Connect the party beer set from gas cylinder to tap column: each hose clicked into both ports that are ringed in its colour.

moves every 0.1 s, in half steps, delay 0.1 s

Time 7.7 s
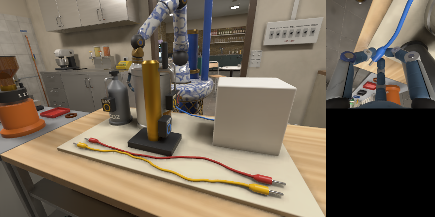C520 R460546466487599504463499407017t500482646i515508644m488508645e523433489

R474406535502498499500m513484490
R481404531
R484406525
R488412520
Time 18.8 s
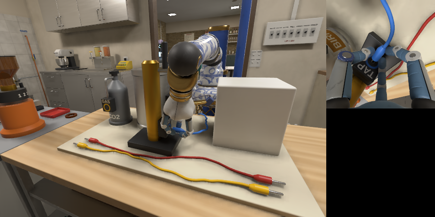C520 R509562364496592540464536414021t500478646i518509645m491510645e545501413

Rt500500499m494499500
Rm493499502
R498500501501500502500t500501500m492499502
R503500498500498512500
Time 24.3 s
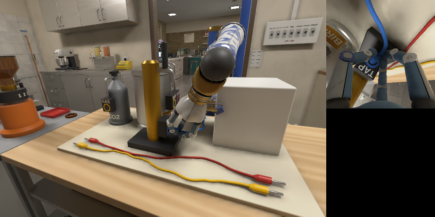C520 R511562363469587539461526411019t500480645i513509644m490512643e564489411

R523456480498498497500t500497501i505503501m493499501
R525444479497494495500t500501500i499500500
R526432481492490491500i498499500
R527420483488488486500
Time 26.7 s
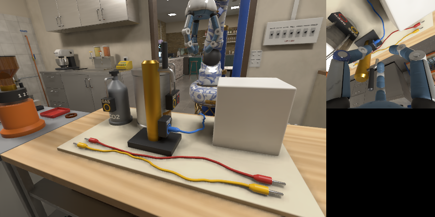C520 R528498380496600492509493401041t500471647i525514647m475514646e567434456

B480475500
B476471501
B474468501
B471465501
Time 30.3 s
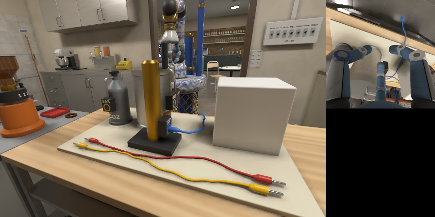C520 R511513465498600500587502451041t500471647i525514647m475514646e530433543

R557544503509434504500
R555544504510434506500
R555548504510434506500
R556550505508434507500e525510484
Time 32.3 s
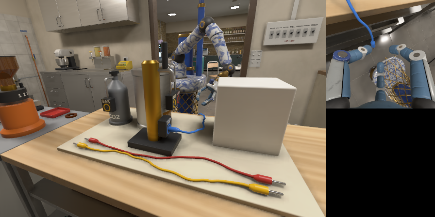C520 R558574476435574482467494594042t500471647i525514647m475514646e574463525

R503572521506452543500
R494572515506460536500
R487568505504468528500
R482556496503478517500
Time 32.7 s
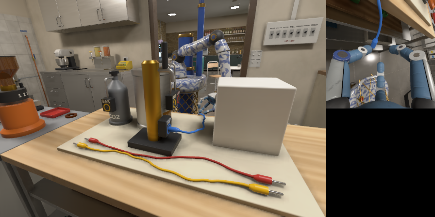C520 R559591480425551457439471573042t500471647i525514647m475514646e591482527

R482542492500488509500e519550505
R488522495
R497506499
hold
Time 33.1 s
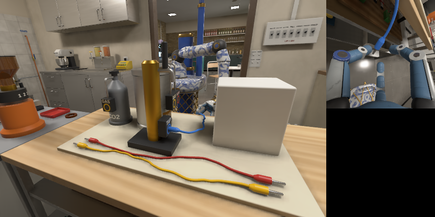C520 R555600479426544450434464566042t500471647i525514647m475514646e596494529

hold
R489502493t500503499i497498499m503498499
R477508488t500511496i486492494m514492494
R472512483t500504499i495497499m505497499
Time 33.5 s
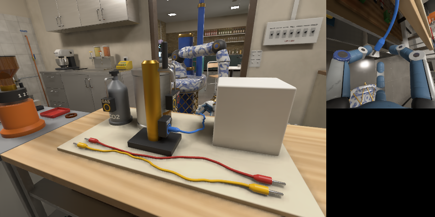C520 R554600478426544450434464566040t500472646i524514646m476514646e595494528

R470514480t500511496i487493494m513493494
R470514480t500495502i507504503m494504503
R474512483
R481510488t500493503m491505504
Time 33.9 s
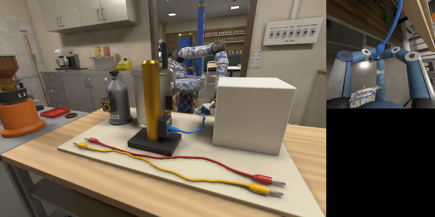C520 R547604474426544450434464566024t500478645i517510644m484510644e593497525

R486508492501498502500
hold
R497500499500500500500
hold
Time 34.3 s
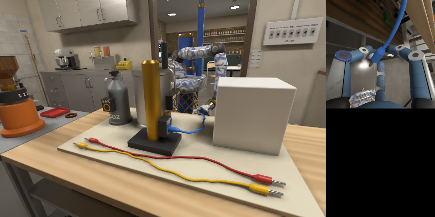C520 R545605472426544450434464566037t500474647i523513646m478513646e592499524

hold
Rt500503500i498499500m502499500
Rt500508500i493496500m507496500
Rt500512500i490494500m510494500
Rt500511500i490494500m510494500
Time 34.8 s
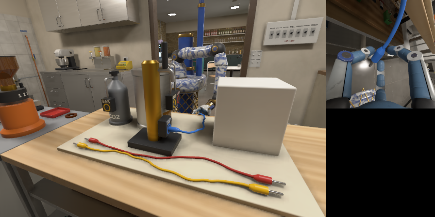C520 R545605472426544450434464566028t500479647i519511647m481511647e592499523

Rt500502498i498499498m503498498
Rt500506495i494496495m506494494
Rt500510493i489493492m510491492
Ri491493494m508492494
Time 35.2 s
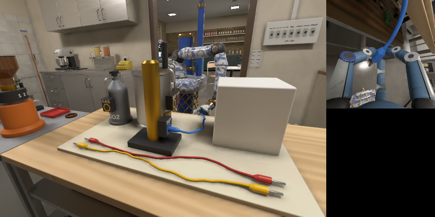C520 R545605472426544450434464566020t500481646i515509645m486510645e592499523

Rt500512495i491493495m507492496
Ri494493497m504493498
Rt500508497i499495499m499495500
Ri500494499m498495500
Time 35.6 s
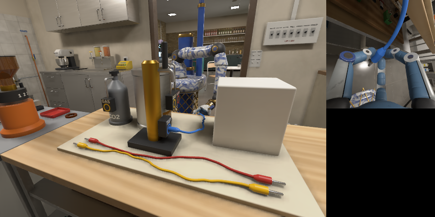C520 R545605472426544450434464566016t500481646i512509644m489509644e592499523

Rt500510496
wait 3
Ri500493499m498494500
hold
hold
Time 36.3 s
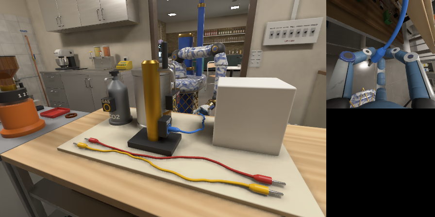C520 R545605472426544450434464566017t500480646i513509645m488509644e592499523

hold
R503482501501502497500t500516493i495490496m502490497
R504460500501506493500t500519491i491487493m506488494
R508444493502512483500t500519490m506488494
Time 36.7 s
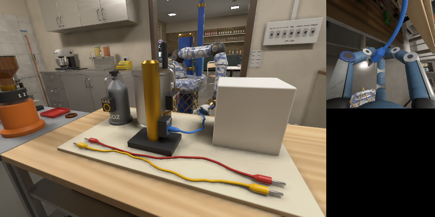C520 R545604472426545450434464566017t500480647i513509645m488508645e592497523

R509436488503520473500t500520489i491486492m507487493
R511434482503528464500t500522488i489485491m508486493
R512438480503532457500t500524487i487484489m510485491
R511446478504534454500i486483488m511484490
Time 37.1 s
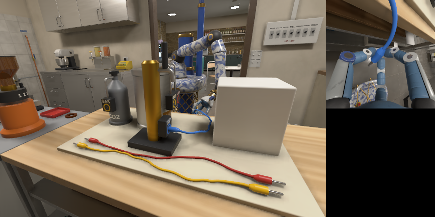C520 R547593471428557459437473573016t500481646i512508644m489508644e582478521

R510454476504536454500t500523487
R510458476504538454500m510484491
R510458476502538455500
R510458474500540459500i488483489m509484491
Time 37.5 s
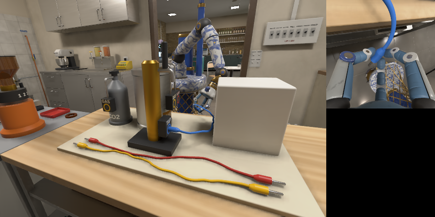C520 R550581466446582480455492589015t500481646i512508644m490507644e563462518

R511462471498544460500
R513464470497546463500
R513464470496548468500m508484492
R514468472495550471500
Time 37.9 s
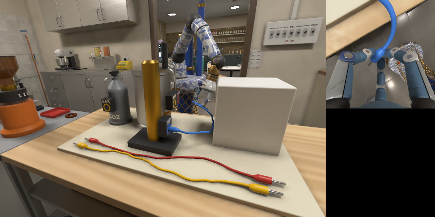C520 R554573460468595492485503599015t500480646i512507644m489507644e548456517

R515470469493552472500
R513470470493552476500t500524486i489483490m507484492
R513472470493552479500t500522488i492484493m504485495
R515474469492554482500t500518490i496487495m501489497
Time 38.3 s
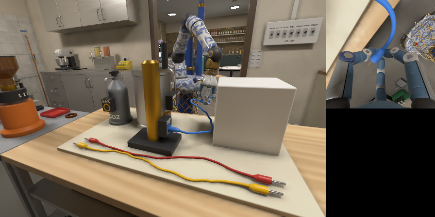C520 R557566454486599497525507597015t500480646i512507644m489507644e541455516

R515476469493554483500e504500502
R517476470491554484500t500521489i494487494m503488496
R517478470492554486500t500523488
R517480470492554486500t500524487i492485492m505486494
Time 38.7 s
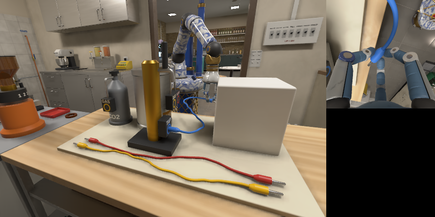C520 R561561447497600494563506577016t500480646i512507644m489507644e541455516

R520484470493556488500t500522489i494486494m503487496
R523486468492556491500t500519491i495488495m501489497
R524490466491556492500
R527494466492556493500t500521489
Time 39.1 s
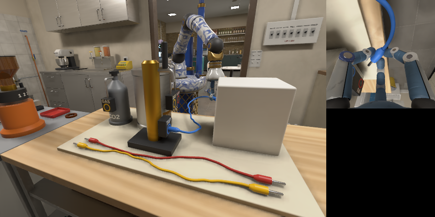C520 R566557440502599489590503544016t500480646i512507644m489507644e544457516

R530500467493556495500t500523488
R532506468492554498500
R534512467493554499500t500521489
R534516467496548500500
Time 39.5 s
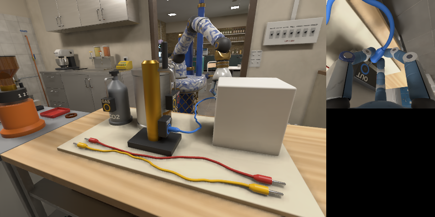C520 R572557432500598482600501503016t500480646i512507645m489507644e552461514

R532518468496540500500
R527520471496526500500
R521520477497514499500
R511514487498508501500
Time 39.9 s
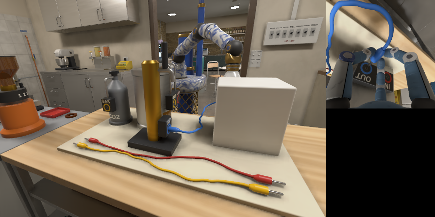C520 R579561425494598480596501473016t500480646i512507645m489507644e560472510

R504504495
hold
hold
hold
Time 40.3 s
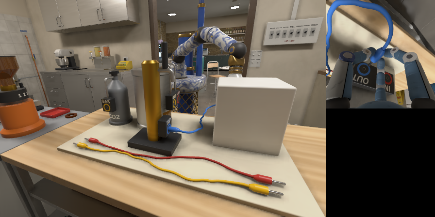C520 R580563423492598480595501469016t500480646i512507645m489507644e561476509

hold
R491496489502498499500t500524487i494487494m503488496
R484496479505498497500
R486498480
R492498486t500523488i494486494m502487496
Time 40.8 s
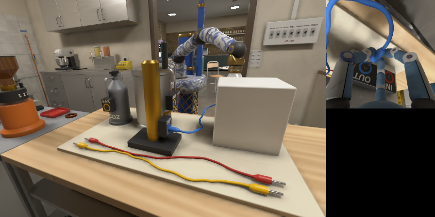C520 R579562420493598481595501470016t500480646i512507645m489507644e559479507

R496498489
R495500487
R494502485
R493500483
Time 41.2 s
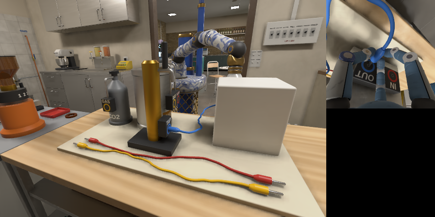C520 R577562417494598482595501470016t500480646i512507645m489507644e558484505

R493498479
R492498477500500500500t501523487i492485492m503487495
Rt501524486i489484490m505486494
Rt500524488i478488484m517488485
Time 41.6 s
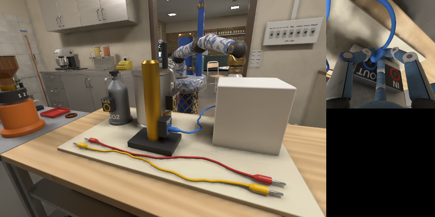C520 R577562414494598482595501470015t500480646i513507645m492506644e557492502

R494502494t500525487i477488484m516488485
R497502502m513488487
Ri482486486m510488490
hold
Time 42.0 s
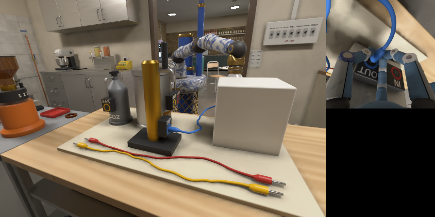C520 R576562414494598481595500470010t500480646i509508643m498507640e557490503

hold
hold
R500500500500500500500
hold
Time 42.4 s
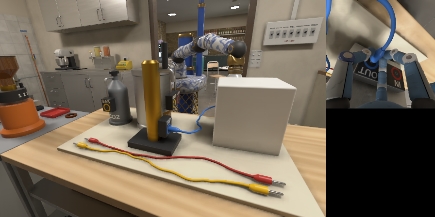C520 R576562414494598481595500470010t500480646i509508643m498507640e557490502

Rt500525487i484485487
hold
R500500500500500500500
hold
hold
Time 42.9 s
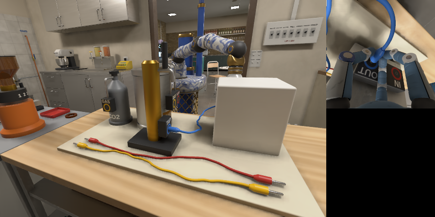C520 R576562414494598481595501470010t500480646i509508643m498506640e557490503

Ri485485487m510488490
Rt500518491i489490491m506492493
R500500500502500499500t500506498i498497498m501497498
Rt500499500i502500500m498500500
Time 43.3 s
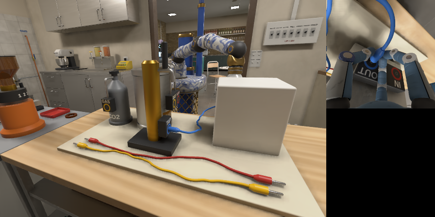C520 R576562414494598481595500470010t500479647i509508643m498507640e557490503

R500500500502500499500t500499500i503501501m497500501
Rt500499499i503501500m496501500
Rt500499499i503501500m495501501
Rt500499499i502501500m495502501
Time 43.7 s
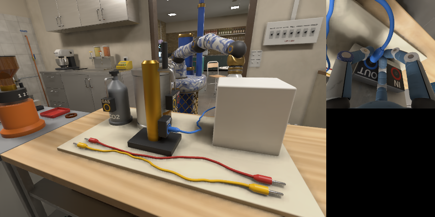C520 R576562414494598482595500470015t500476647i512509643m497507639e557490502

Ri501501500
R500502500498500501500m495502502
R501502506487504505500i499500500
R503500514475506509500m495502503
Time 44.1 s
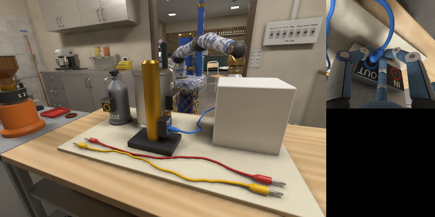C520 R576562414493598479595500470018t500475646i514510643m496508639e557489503

R505496520469506511500t500501501i501500501m494502503
R504496519468506509500t500501500i503501501m493502503
R502496512482504505500t500501500i505502502m492502503
Ri505502502m492502503
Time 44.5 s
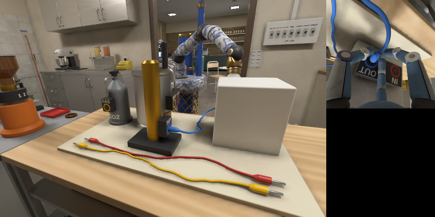C520 R577562417486590459594499466022t500476647i515510644m488510643e565472513

R500500500i504501502m494501503
R500500500500500500500m496501502
Rm497500501
hold
Rt500503500i498499500m502498500
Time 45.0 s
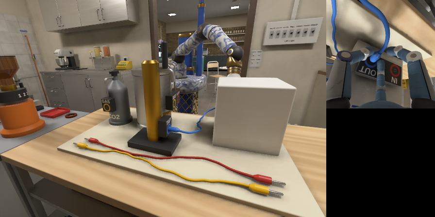C520 R577562417486590459594499466030t500476646i519511646m481512646e566471514

R500500500t500505500i496498500m504498500
R500500500499500503500m504498500
Rt500499500i496498500m504498500
Rt500499500i496498500m504498500
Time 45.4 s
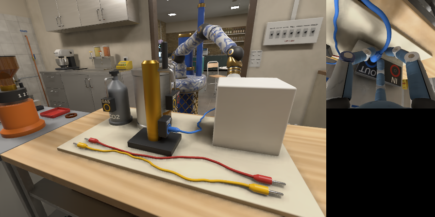C520 R577562417485590459594500466023t500480647i517510646m483510646e567471514

Rt500501500i500499500m501500500
Rt500520491i480488486m521488486
Rt500535478i464479467m536479466
R499500498t500541468i459476453m541474451
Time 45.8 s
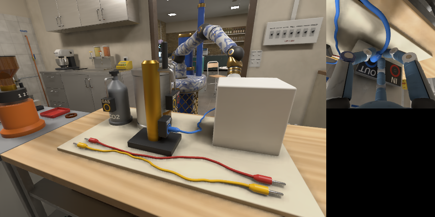C520 R577562417484590459594500466010t500482646i508506643m493509643e567471514

R499500494i465478459m534475457
R496500489i466479460m533475459
Rt500539470i466479461
hold
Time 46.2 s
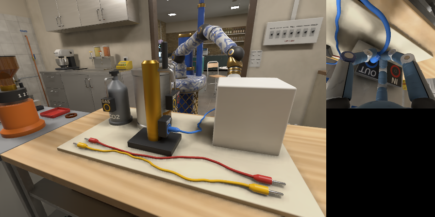C520 R577562417484590459594501465006t500483645i505505641m497509641e567472514

hold
R492500474
R486500459
R488500466
hold
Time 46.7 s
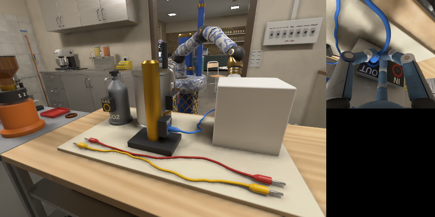C520 R576562414484590460594501465006t500483645i506505641m498508641e565475511

R497500486497498499500
R499500494
R502500499
R503500505
